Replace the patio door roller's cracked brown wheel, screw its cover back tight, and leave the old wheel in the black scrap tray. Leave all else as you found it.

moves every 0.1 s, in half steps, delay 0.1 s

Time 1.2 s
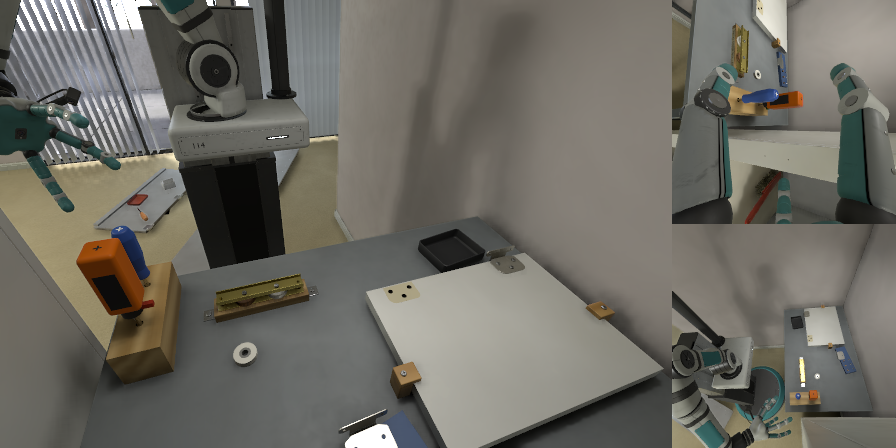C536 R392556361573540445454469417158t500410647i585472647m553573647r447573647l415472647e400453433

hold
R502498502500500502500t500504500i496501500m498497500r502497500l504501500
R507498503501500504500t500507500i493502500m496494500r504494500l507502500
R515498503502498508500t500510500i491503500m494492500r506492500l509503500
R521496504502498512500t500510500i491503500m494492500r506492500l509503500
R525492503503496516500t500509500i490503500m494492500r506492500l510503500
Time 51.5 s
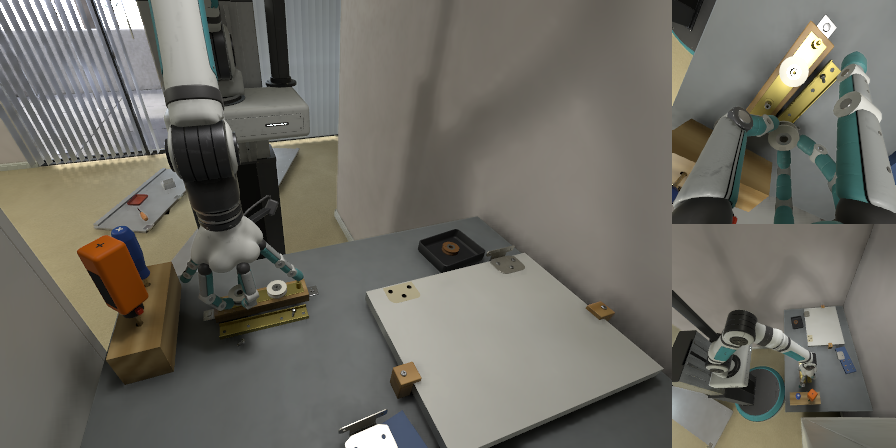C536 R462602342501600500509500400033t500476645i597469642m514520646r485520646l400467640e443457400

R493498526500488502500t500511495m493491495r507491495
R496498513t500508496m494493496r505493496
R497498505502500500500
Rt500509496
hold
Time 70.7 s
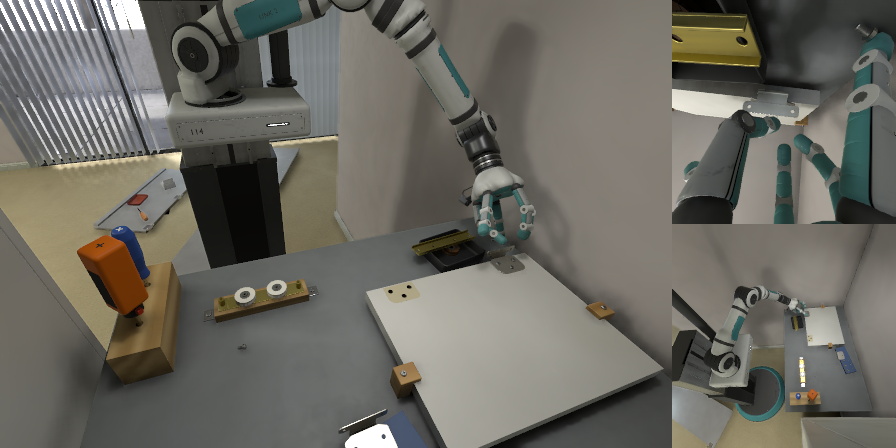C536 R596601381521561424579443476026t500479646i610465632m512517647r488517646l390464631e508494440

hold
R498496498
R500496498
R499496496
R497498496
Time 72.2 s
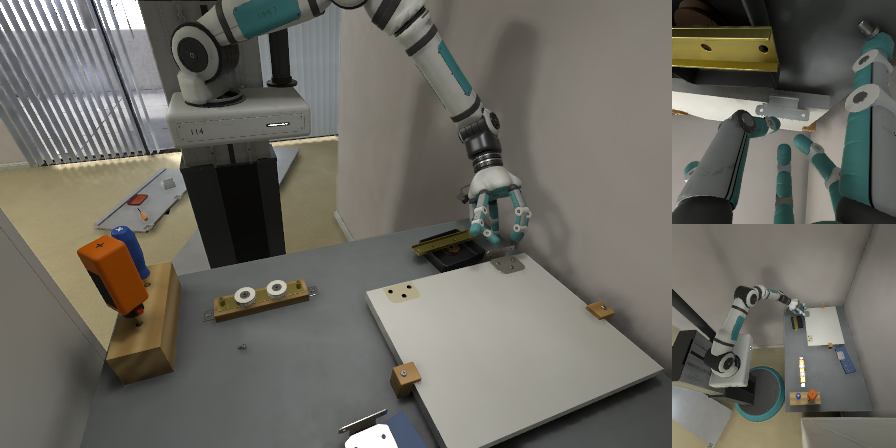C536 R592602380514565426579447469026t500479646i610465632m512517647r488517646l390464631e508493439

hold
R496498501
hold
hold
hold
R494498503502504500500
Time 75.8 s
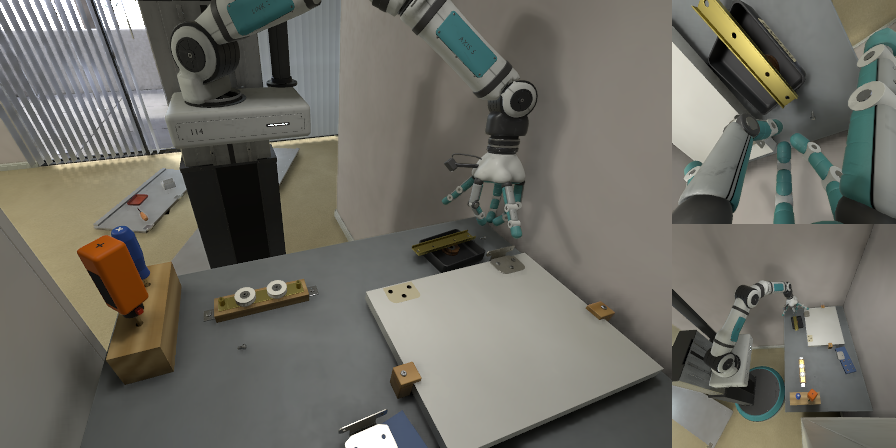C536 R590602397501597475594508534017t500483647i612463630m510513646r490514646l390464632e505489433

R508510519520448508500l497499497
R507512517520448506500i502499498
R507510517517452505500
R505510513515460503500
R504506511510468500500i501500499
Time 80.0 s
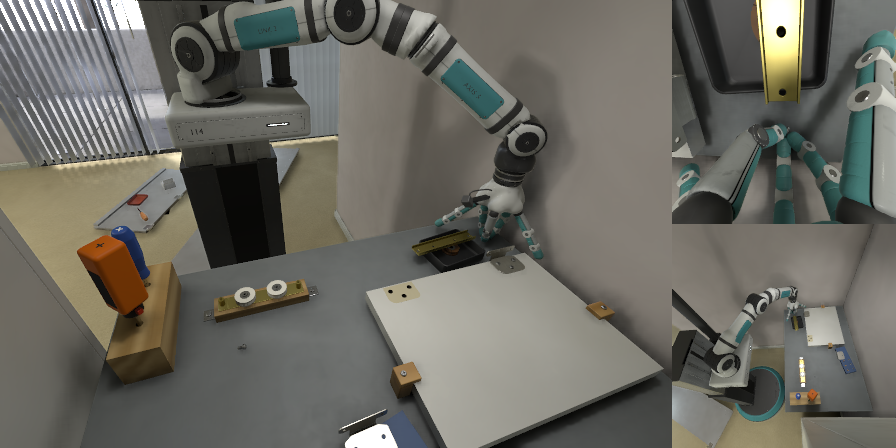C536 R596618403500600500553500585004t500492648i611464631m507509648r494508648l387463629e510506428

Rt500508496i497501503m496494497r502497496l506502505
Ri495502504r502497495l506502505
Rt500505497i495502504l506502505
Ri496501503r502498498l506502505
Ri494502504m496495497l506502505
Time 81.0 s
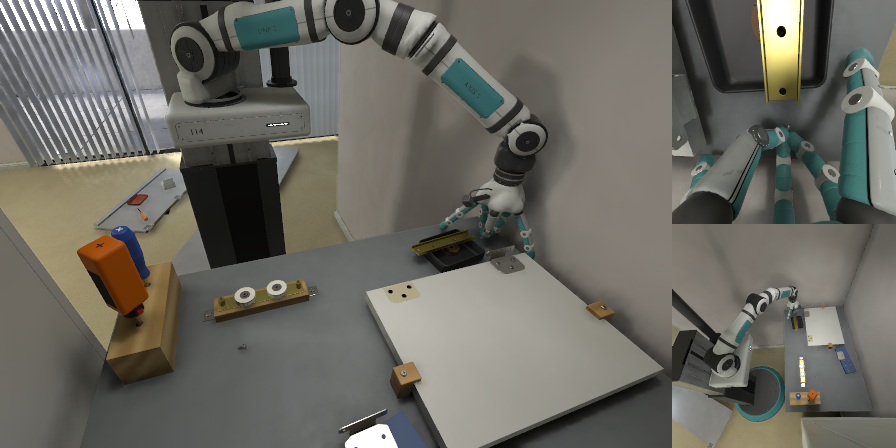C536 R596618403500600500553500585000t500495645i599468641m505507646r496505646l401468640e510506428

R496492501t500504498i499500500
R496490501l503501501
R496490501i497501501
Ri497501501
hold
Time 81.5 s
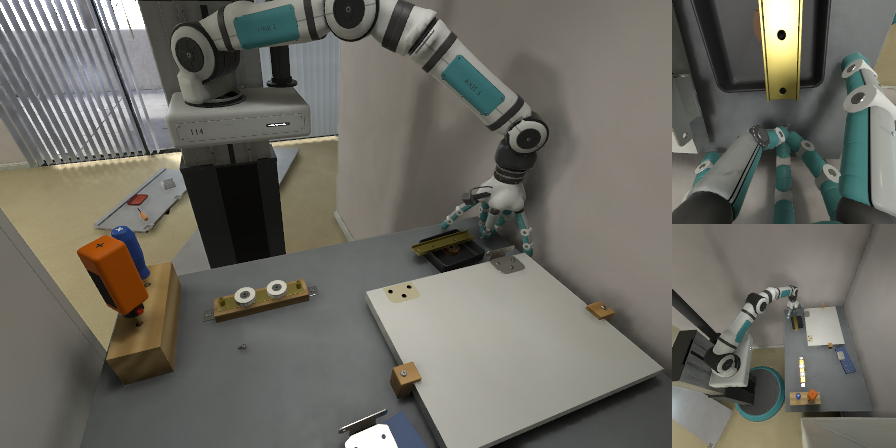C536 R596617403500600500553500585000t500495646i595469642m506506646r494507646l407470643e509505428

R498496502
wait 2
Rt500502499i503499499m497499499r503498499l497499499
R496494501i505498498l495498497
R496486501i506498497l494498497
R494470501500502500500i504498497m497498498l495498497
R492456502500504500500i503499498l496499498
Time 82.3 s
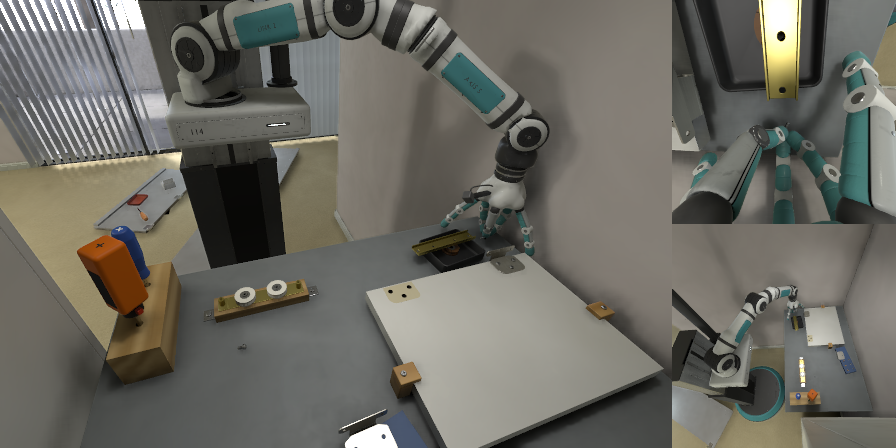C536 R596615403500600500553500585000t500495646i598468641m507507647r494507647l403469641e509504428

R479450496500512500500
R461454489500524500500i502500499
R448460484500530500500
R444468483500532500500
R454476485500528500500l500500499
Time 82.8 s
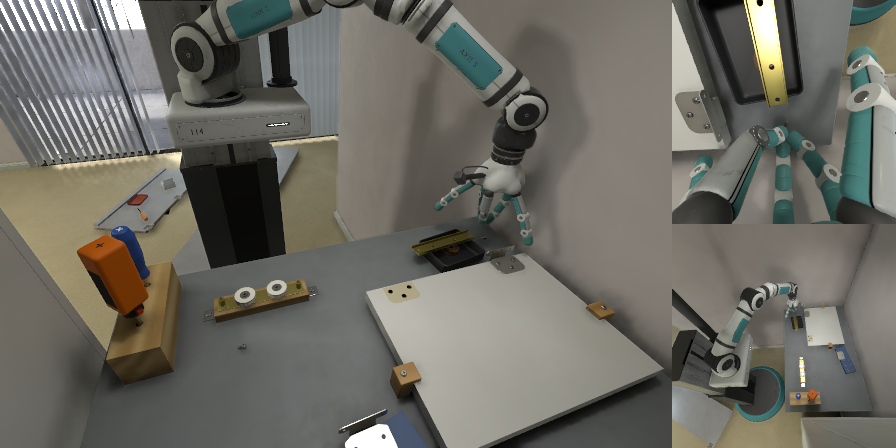C536 R589604401500600500566500576000t500495646i601467639m507507647r494507647l399467639e504490428

R468484492500518500500
R483490495500510502500
hold
R496498501500500500500
hold
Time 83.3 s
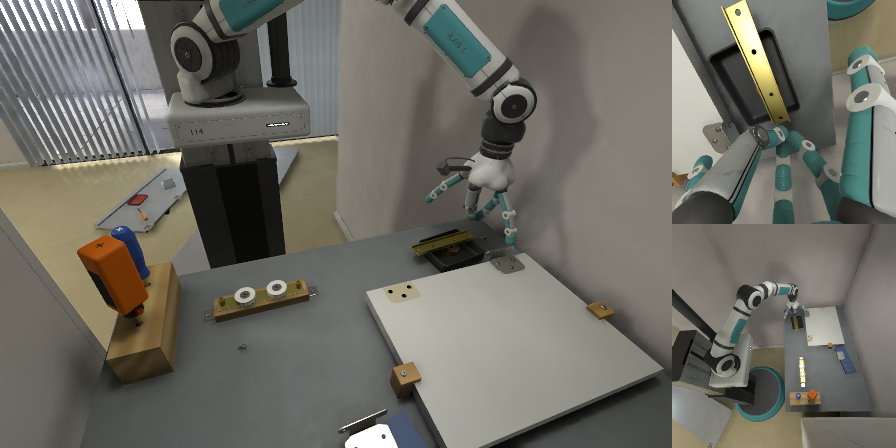C536 R582601398500600500577500564000t500495646i601467639m507507647r494507647l399467638e500483427

hold
Rt500498500i501499499m499501500r501501499l499499500
Rt500483506i504498497m507512505r493511504l497499498
Rt500450509i508497494m524536508r472541507l494498496
Rt500426502i510497492m538555503r462553504l492497494
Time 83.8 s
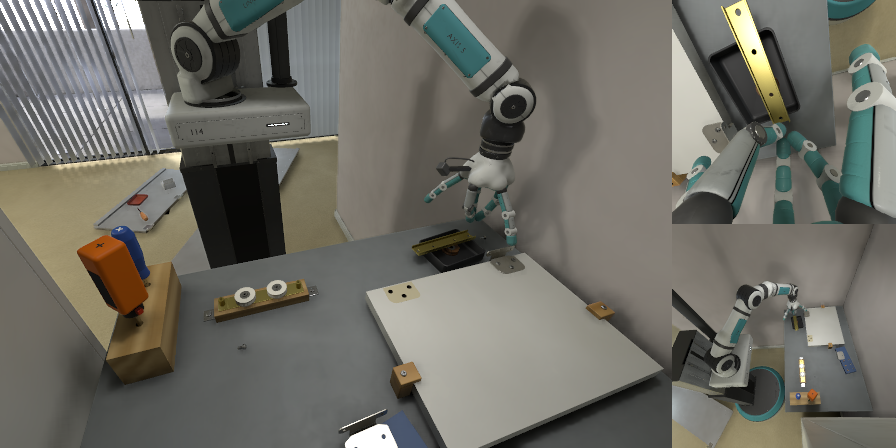C536 R582601398500600500576500565015t500485650i603466637m510513649r490512649l397467637e500483427

Rt500443497i508498493m538553495r464550497l492498494
Rt500464492m526536492l494498495
Rt500483494r488517493
Rt500491497r493509496
hold
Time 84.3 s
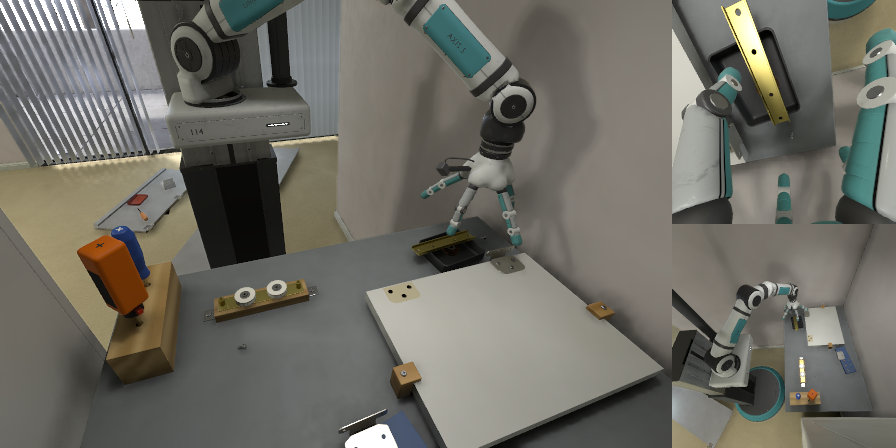C536 R582601398500600500576500565158t500412648i612464629m551571648r450569648l388464630e500483427

Rt500503500m500500499r499501499
R493496497500504500500t500512499m498497499r503497499
R487496494500506500500t500512499m496494499r505494499
R482496491500508500500t500510499m495492499r506493499
R480498490500512500500t500507500m494492500r506492500
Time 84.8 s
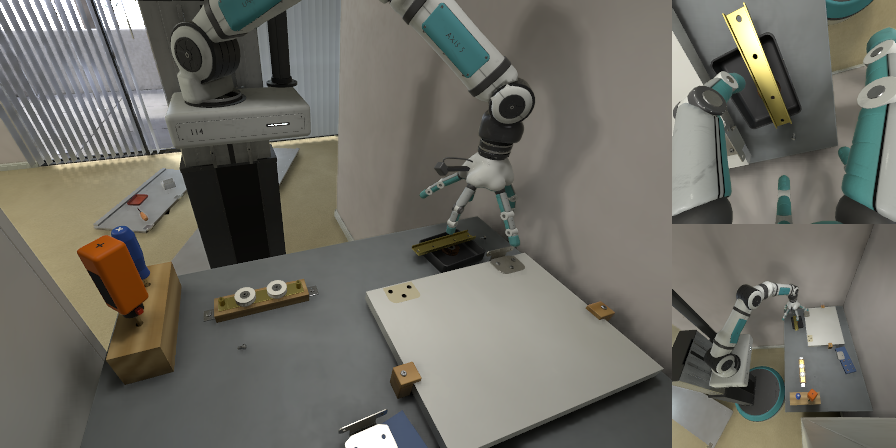C536 R580601397500600500578500562146t500422647i612464629m549567647r452567647l388464630e499483426

R473498485500516500500t500505500m494492500r506492500
R464496481500520500500t500504500m494491500r506491500
R459494476500524500500t500504500m493491500r506491500
R454494472500528500500t500505500m493491500r507490500
R449494469500530500500t500507500m493491500r507490500
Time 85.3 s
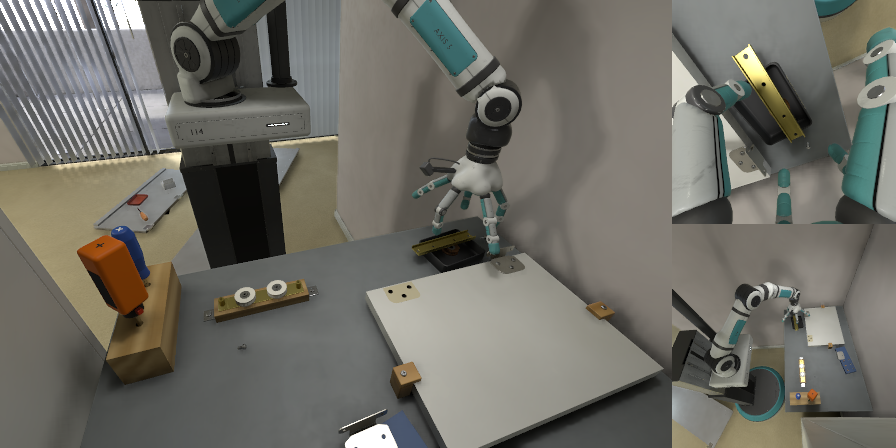C536 R572600392500600500588500547120t500430647i612464629m539554646r461554647l388463630e495478424

R445496468500532500500t500507500m493490500r507490500
R445496468500532500500t500508500m493490500r507491500
R445496468500532500500t500508500m493490500r507491500
R444494466498534500500t500508500m493490499r507491498
R442494466498534500500t500508500m493490495r507490494
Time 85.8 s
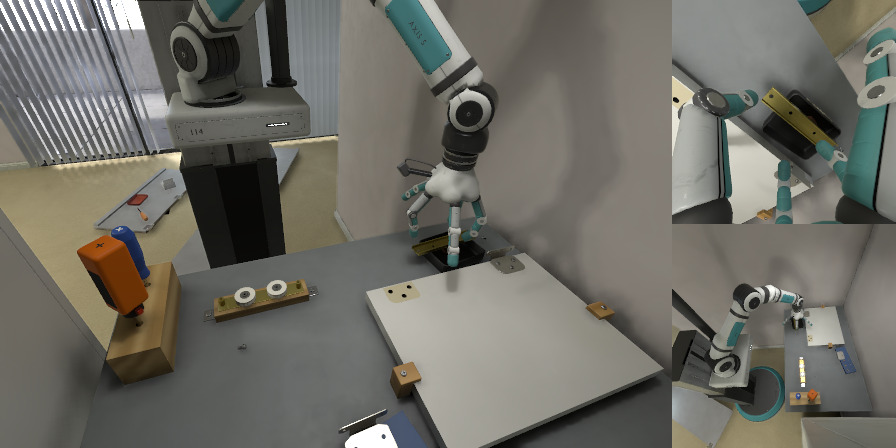C536 R557600383500600500598500518089t500442647i612464629m529540646r471540647l388463630e488472420

R442494466500532500500t500509500m493491491r507491491
R444496466500532500500t500510500m494491489r506491490
R444496466500534500500t500511497m494492491r506492492
R445494468500534500500t500511493m494492495r506492495
R444494466500532500500t500511489m494491497r506491497
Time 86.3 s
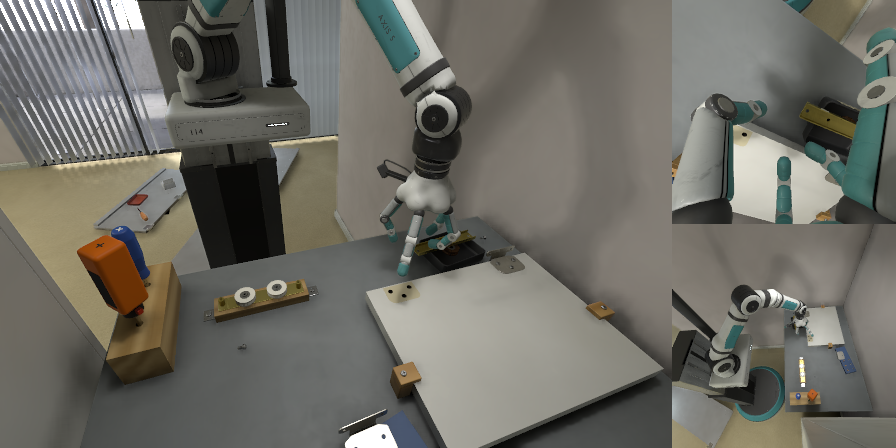C536 R543599373501600500599499486055t500457645i612464629m519526634r481526635l388463630e481467416

R442496466500532502500t500511489m494492499r505492499
R442496466500534502500t500510492m497495499r503495499
R445494468500534500500t500509497m497496500r503496500
R445494468500532500500t500507499m497497500r503496500
R444494466498532500500t500506500m498497500
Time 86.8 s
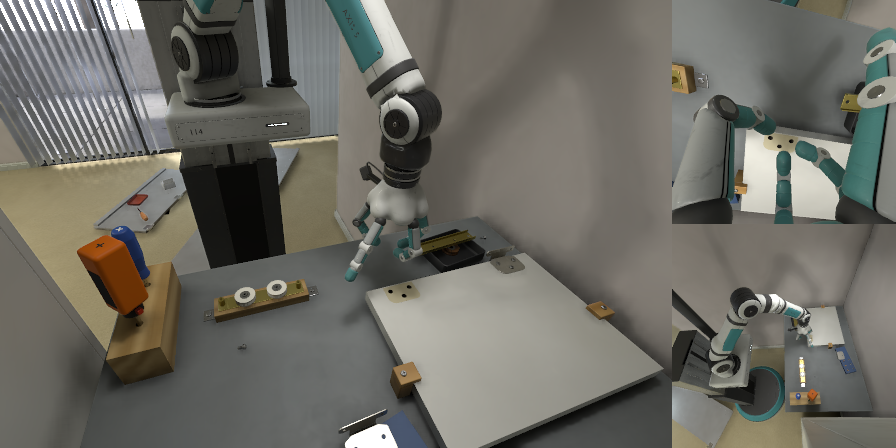C536 R528598364500600501590500456030t500473633i612464629m512517633r487517633l388463630e474464412

R442496466498534500500t500505500
R444496466500534500500t500505500
R444498466500532500500t500501499m499499499r501499499
R444498466500532500500t500504497i498500502m497496497r503496497l503501502
R443498468500532500500t500502500i500499500m500500501r500501500l500500499
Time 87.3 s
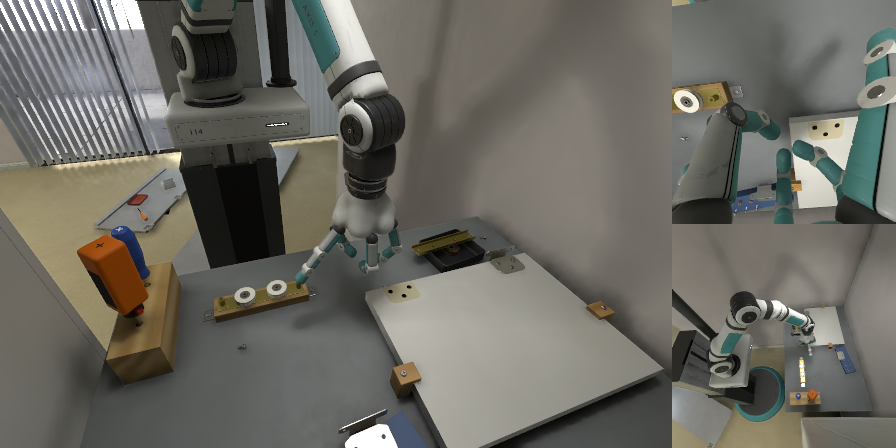C536 R513598354500600500571500430021t500480632i612464629m510514632r490514632l388464630e467461408

R443500468500532502500t500503499i499500501m499499499r501499499l501500501
R445502470500530502500t500500501i501500499m501502501r499502501l498499498
R450504471498528500500t500500501
R454504474498526500500l499500499
R457504476500524500500m501501501
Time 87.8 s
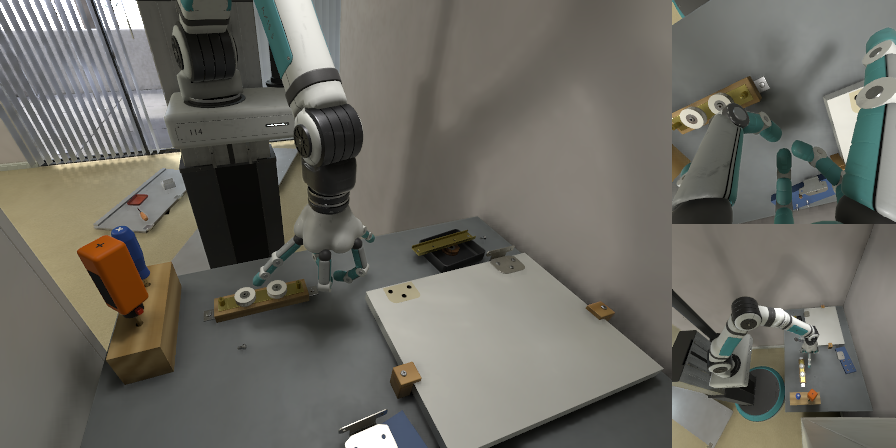C536 R499599346500600500549500413019t500482632i612463629m510514632r490514632l388463630e460461404

R459504477500522500500
R461504479500520500500
R462504481500518500500
R464506481498518500500
R464506481498518500500
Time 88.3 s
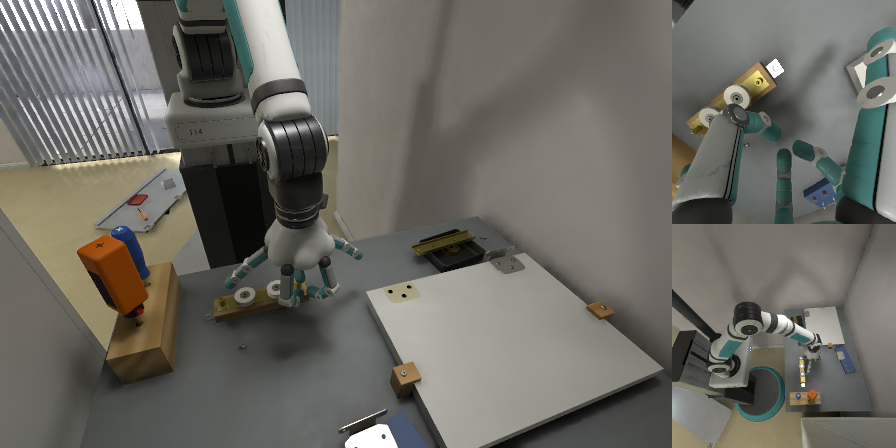C536 R488600340500600501531500405020t500482633i613463629m511515633r490514632l387463629e456462400

R464508483500518500500
R466508482500518500500
R466508482500518500500
R464508483500516500500
R464510483500516500500
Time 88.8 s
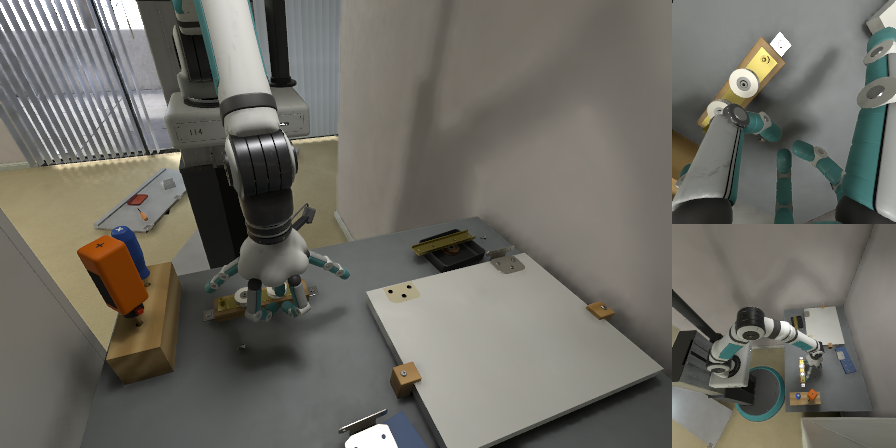C536 R479603334500600500514500401020t500482633i613463629m511515633r490514632l387463629e452463396

R464510483500518500500
R464510483500516500500
R466510484500516500500
R468510484498516500500
R473508487498512500500
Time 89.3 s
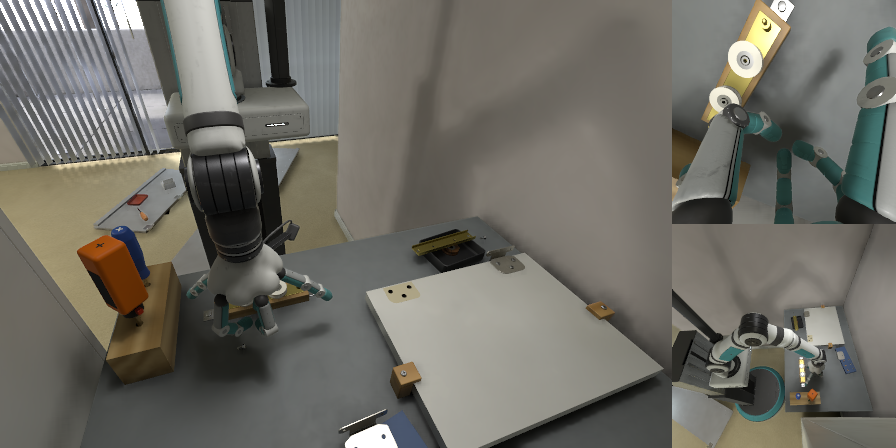C536 R470606329500600501498501400020t500482633i613463629m511515633r490514632l387463629e448466392

R478506490500510500500
R482506493500508500500
R485504495500506500500
hold
R496498499
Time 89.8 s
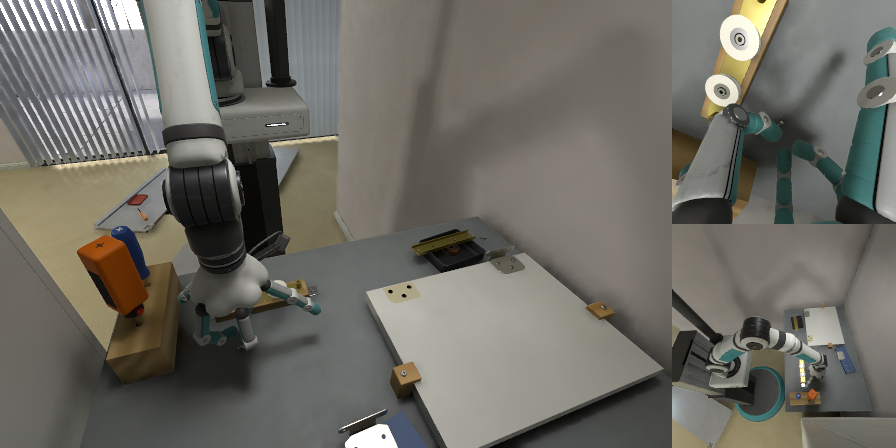C536 R465608327500600500490500400020t500482633i613463629m511515633r490514632l387463629e446467390

hold
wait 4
R496506501500496500500
R494514501500490500500
R494522501498488500500
R494528501498490500500
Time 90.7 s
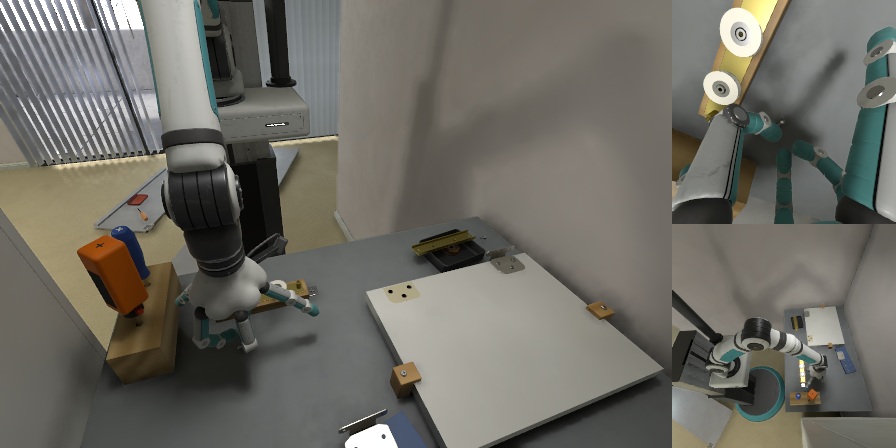C536 R465610327500600500494500400020t500482633i613463629m511515633r490514632l387463629e446468389

R496530503500494500500
R498528500
R498528502
R498528502
R498524502
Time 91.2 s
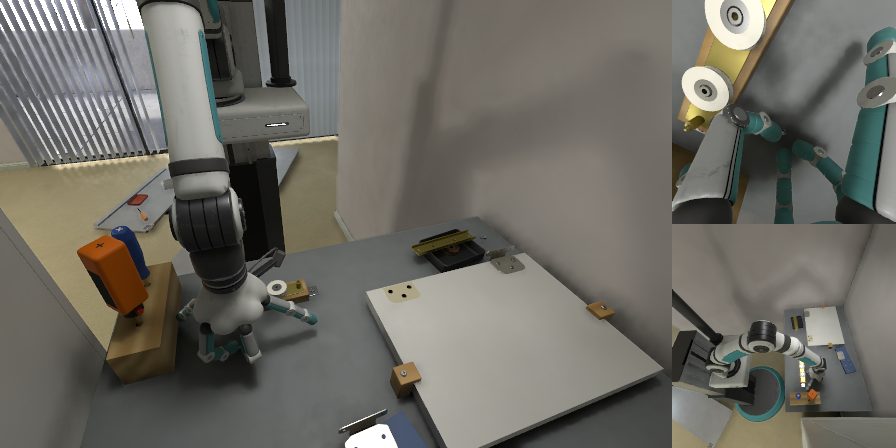C536 R465618326500600500499500400020t500482633i613463629m511515633r490514632l387463629e447473385

R498518502
R498510502
R498502500
hold
hold
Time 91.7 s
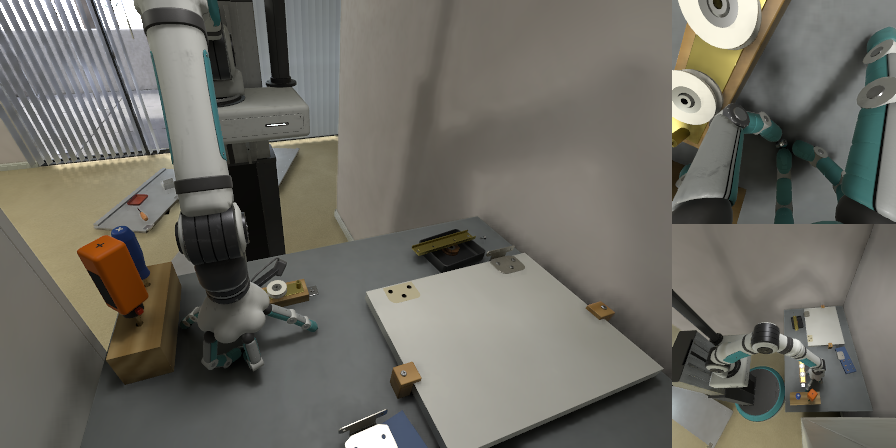C536 R465622327500600500499500400020t500482633i613463629m511515633r490514632l387463629e448476383

Rt500502500m499499500r501499500
Rt500505500m497496500r502496500
hold
Rt500505500m497496500r503496500
Rt500505500m497496500r503496500
Rt500505500m497496500
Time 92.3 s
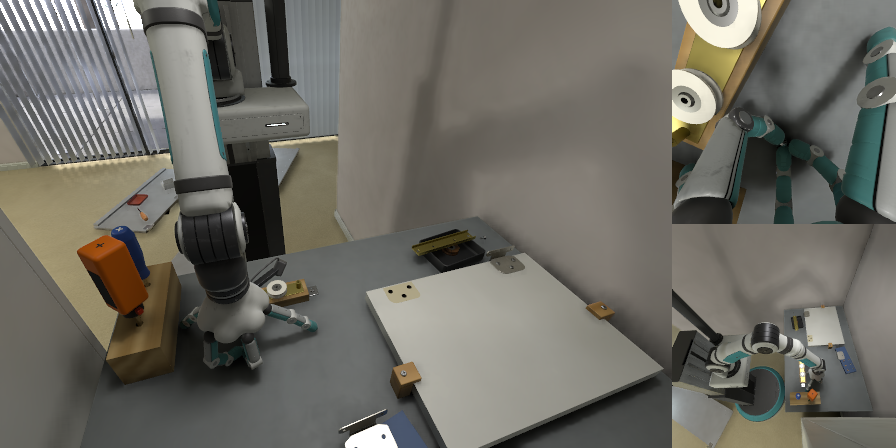C536 R465622327500600500499500400009t500488633i613463629m508511633r492510632l387463629e448476383

Rt500505500m497496500r503496500
Rt500501499m499499499r501499499
Rt500502497i497501503m498498497r502498497l503501503
Rt500503496i495502504m498497496l505502505
Rt500504497i494502505r502497498l506502505
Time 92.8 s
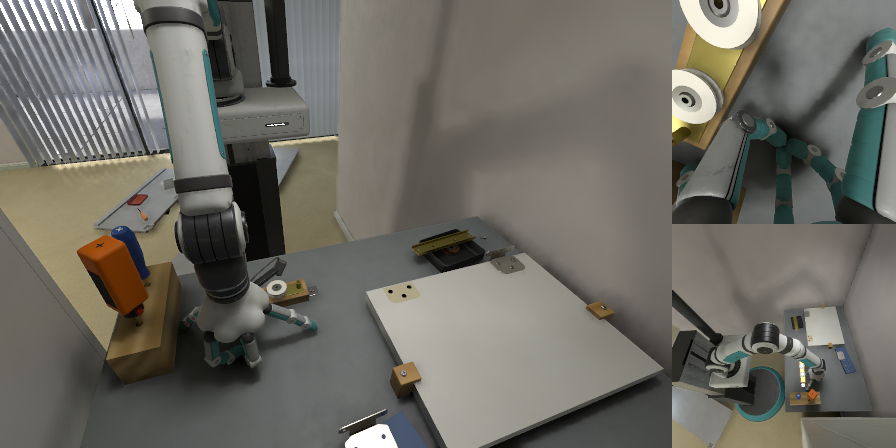C536 R465622327500600500499500400004t500490632i612464630m506509633r494508632l388464630e448476383

R498490500i494502505m498497498l506502505
R498484502i494502504l506502505
R498480502i494502504l506502505
R498480502i494502504l506502504
R498480500l506502504
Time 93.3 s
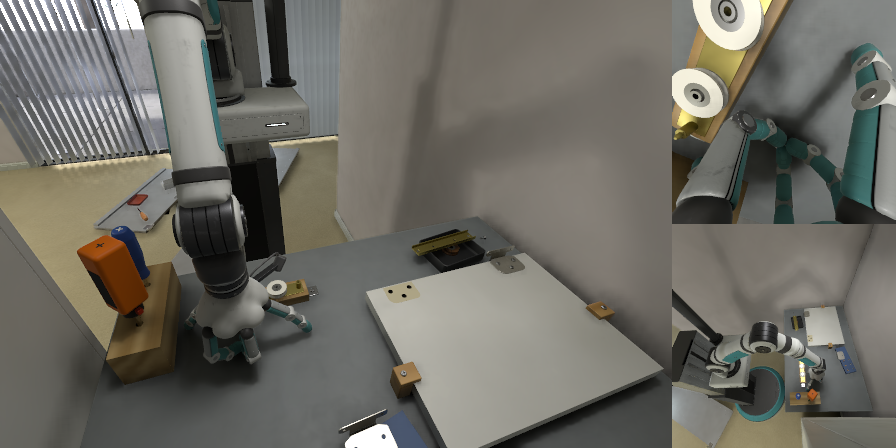C536 R465619327500600500499500400004t500491632i602467637m506508633r494508632l397467638e447474384

R498482500i497501503
R496488503i496501503l505501503
Ri495501503
Ri494502503
hold
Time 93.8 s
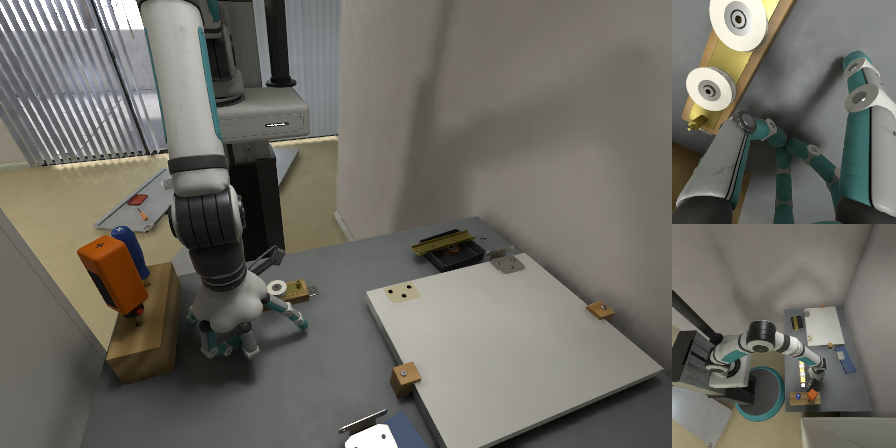C536 R464616327500600500499500400004t500491632i596469641m506508633r494508633l404469642e447472386

R498496500r502497498l502501501
R498488500
R500476502
R503460504
R507448507
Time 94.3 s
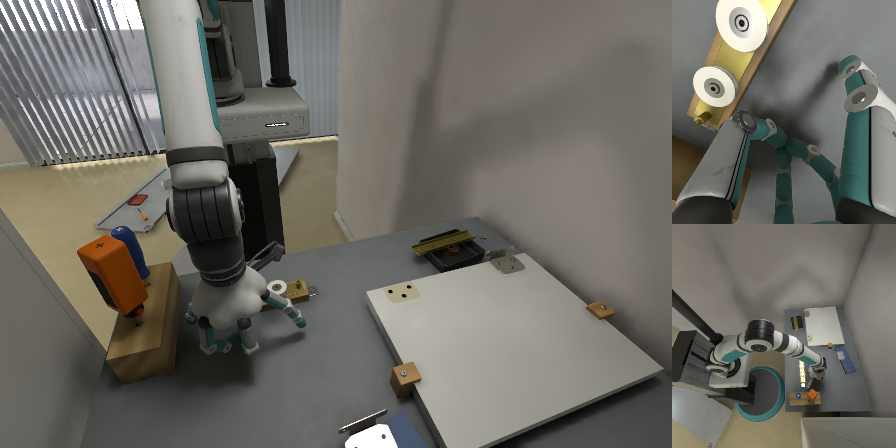C536 R465613327500600500499500400004t500491632i593470643m506508633r494508633l406470643e447471387

R529456521500498500500
R554472538502496500500
R575484551502494498500
R586488554502492498500
R589492558502492498500
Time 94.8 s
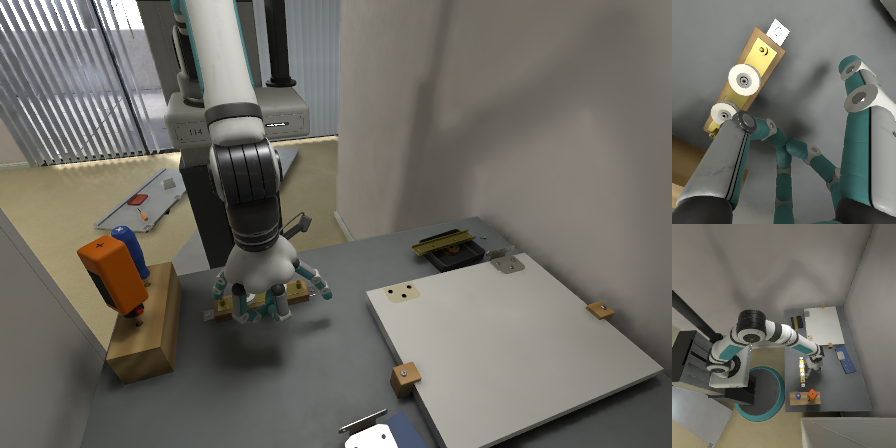C536 R478605335501600500502500400004t500491632i593470643m506508633r494508633l406470643e451464395

R589492558500492498500
R589492558499492496500
R589492560501492496500
R589494558502494498500
R589496558502494498500
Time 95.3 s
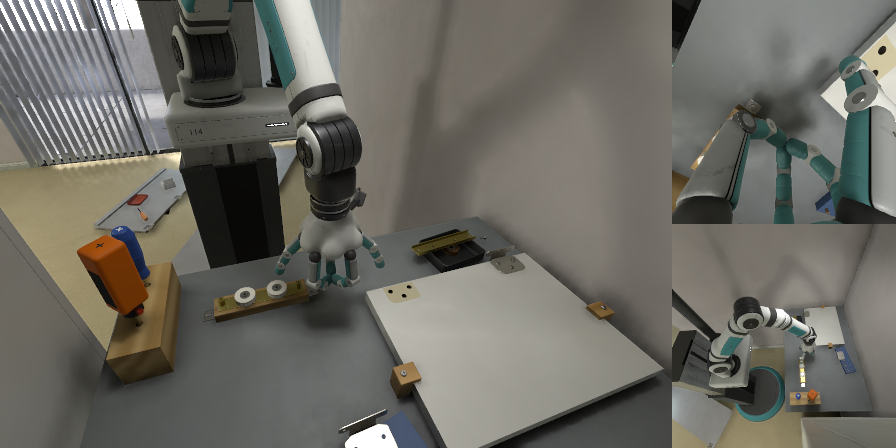C536 R504603351502600501509500400004t500491632i593470643m506508633r494508633l406470643e462462403

R587498560501492496500
R587498560501492496500
R587500558501490496500
R587504558501490496500
R587506560501492496500
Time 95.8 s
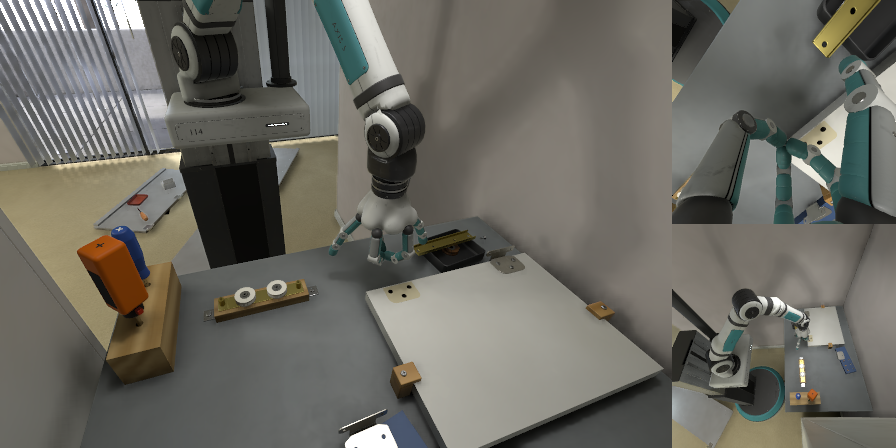C536 R529603367504600502517501402004t500491632i593470643m506508633r494508633l406470643e473464410

R587508560501490496500
R585508561501490496500
R583510559501490496500
R573508551501492496500
R559506541501494496500
